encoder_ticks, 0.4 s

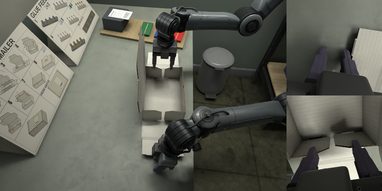R joints 32 -11 1 69 -44 -105 -39, 582 -106 83, 2 0 -100, 100 -7 2, 63. L joints 28 -2 10 68 22 -79 -36, 630 310 17, 26 -1 -97, -9 -100 -2, 28. Torso joints 506. Base. Camera 689 629 791, -2 -63 -78, -100 3 0
2416,1922,2061,2834,1550,856,1609,63,2364,2021,2157,2817,2296,1150,1644,28,506,0,0,2048

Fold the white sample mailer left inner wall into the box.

2414,1926,2060,2822,1552,862,1610,64,2357,2020,2118,2868,2319,1095,1656,28,505,0,0,2048
